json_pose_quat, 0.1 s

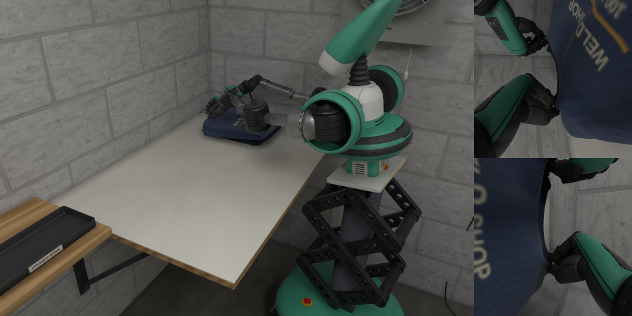R 804 -234 888, 49 -45 -75, 67 74 0, 0, tips 14 43 123, 21 53 126, 4 43 124, -13 47 122, -28 49 109. L 774 -47 886, 63 29 -72, -48 87 -7, 0, tips 14 -40 124, 21 -49 125, 5 -45 124, -12 -47 122, -28 -48 110. Base. Camera -364 1230 1563, 54 -70 -47, -79 -61 1
{"right": {"position": [0.804, -0.234, 0.888], "rotation": [0.332, 0.337, 0.872, -0.127], "gripper": 0.000, "thumb": [0.014, 0.043, 0.123], "index": [0.021, 0.053, 0.126], "middle": [0.004, 0.043, 0.124], "ring": [-0.013, 0.047, 0.122], "little": [-0.028, 0.049, 0.109]}, "left": {"position": [0.774, -0.047, 0.886], "rotation": [0.371, -0.243, 0.894, 0.061], "gripper": 0.000, "thumb": [0.014, -0.040, 0.124], "index": [0.021, -0.049, 0.125], "middle": [0.005, -0.045, 0.124], "ring": [-0.012, -0.047, 0.122], "little": [-0.028, -0.048, 0.110]}, "base": [0.000, 0.000, 0.000]}

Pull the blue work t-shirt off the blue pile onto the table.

{"right": {"position": [0.801, -0.235, 0.897], "rotation": [0.323, 0.341, 0.873, -0.129], "gripper": 0.001, "thumb": [0.021, 0.079, 0.101], "index": [0.019, 0.028, 0.114], "middle": [0.005, 0.035, 0.118], "ring": [-0.013, 0.048, 0.122]}, "left": {"position": [0.771, -0.048, 0.895], "rotation": [0.363, -0.251, 0.895, 0.060], "thumb": [0.021, -0.080, 0.100], "index": [0.018, -0.025, 0.112], "middle": [0.005, -0.036, 0.118]}}
